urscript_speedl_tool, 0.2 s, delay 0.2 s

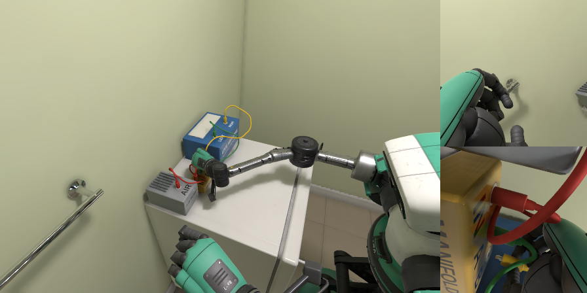R -67 630 705, 20 45 87, -96 -9 26, 2, tips 17 35 106, 18 57 108, 6 46 62, -10 43 56, -22 42 51. L -56 411 191, -47 76 45, 55 65 -53, 14, tips 17 -27 107, 17 -67 108, 6 -43 74, -10 -41 66, -21 -39 60. Base. Camera 1553, -1 63 78, 100 1 0

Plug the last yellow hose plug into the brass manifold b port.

speedl(in_tool([-0.021, 0.009, -0.012, 0.00, 0.00, 0.00]), a=5) # right
rq_move(254) # right
set_thumb([0.000, 0.000, 0.000]) # right
set_index([0.000, 0.000, 0.000]) # right
set_middle([0.000, 0.000, 0.000]) # right
set_ring([0.000, 0.000, 0.000]) # right
set_little([0.000, 0.000, 0.000]) # right
speedl(in_tool([0.000, 0.000, 0.000, 0.00, 0.00, 0.00]), a=5) # left
rq_move(218) # left
set_thumb([0.000, 0.000, 0.000]) # left
set_index([0.000, 0.000, 0.000]) # left
set_middle([0.000, 0.000, 0.000]) # left
set_ring([0.000, 0.000, 0.000]) # left
set_little([0.000, 0.000, 0.000]) # left
set_base([0.000, 0.000, 0.00])
